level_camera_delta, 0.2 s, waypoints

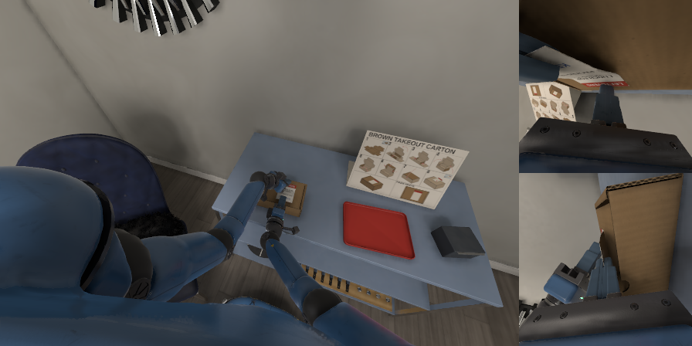R 108 811 481, 31 17 94, -5 98 -17, 0. L 138 807 573, 62 66 43, -56 -1 83, 0. Base. Head 20 52. Camera 1701, 0 79 62, 100 0 0

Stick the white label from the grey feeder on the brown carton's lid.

R498497496500500500513 L499510498499500501500 B500500500 E500500
